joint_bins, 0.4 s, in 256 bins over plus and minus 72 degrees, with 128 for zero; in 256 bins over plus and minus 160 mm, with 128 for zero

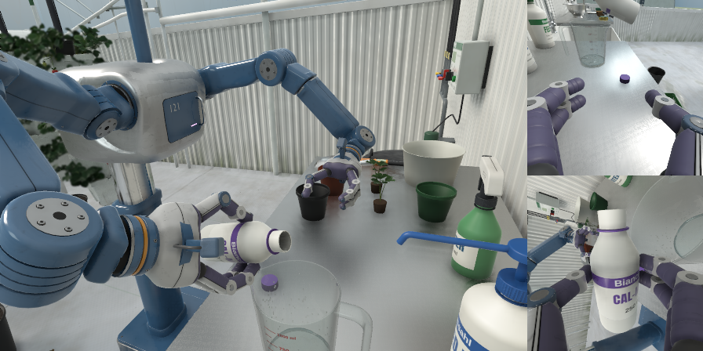R joints 140 56 72 20 -74 43, 573 -407 203, 31 83 -47, 19 -54 -82, 48, tips 0 -33 145, 12 33 146, -12 33 146. L joints 106 -10 60 81 -81 -45, 610 -89 121, -17 -95 -27, -98 17 0, 73, tips 0 46 145, 12 -44 146, -12 -44 146. Torso joints 779. Camera 760 -716 451, -40 83 -39, 91 40 -8

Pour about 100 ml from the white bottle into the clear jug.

139 138 138 121 140 115 67 128 128 128 128 128 128 128 128 128 128 128 128 128 128 128 148 128 128 128 128 128 128 128 128 128 128
